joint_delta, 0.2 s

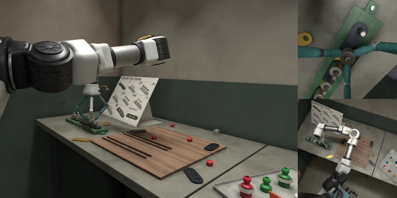R joints -48 111 49 103 -80 80 98, 491 -355 24, 0 1 -100, -36 93 1, 24, tips 0 -18 166, 16 9 167, -16 9 167. Torso joints 258. Base. Camera -530 -242 285, 92 -37 -13, -37 -93 2

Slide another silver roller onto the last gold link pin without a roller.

R491502490502494481503485t500505498i493496497m507496497 B500500500
